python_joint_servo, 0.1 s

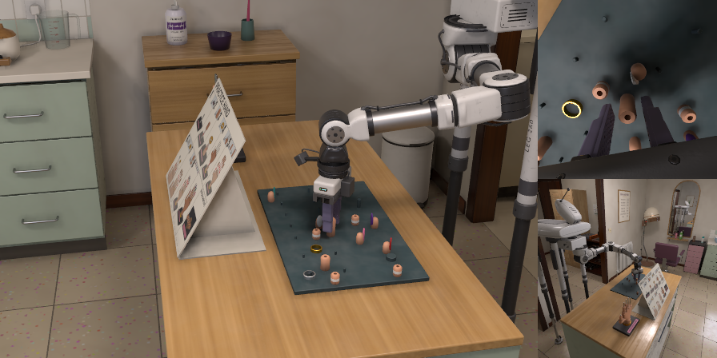R joints -75 95 99 97 -94 -80 23, 711 240 44, 0 0 -100, -71 -71 0, 33. Torso joints 667. Base. Camera 1308 1527 825, -30 -85 -43, -94 33 0
arm.servo_j([-1.305, 1.667, 1.733, 1.694, -1.648, -1.399, 0.408])
arm.gripper.move(0.033)
torso.move(0.667)
base.move(0.000, 0.000, 0.000)

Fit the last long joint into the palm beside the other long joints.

arm.servo_j([-1.305, 1.664, 1.735, 1.693, -1.644, -1.397, 0.408])
arm.gripper.move(0.001)
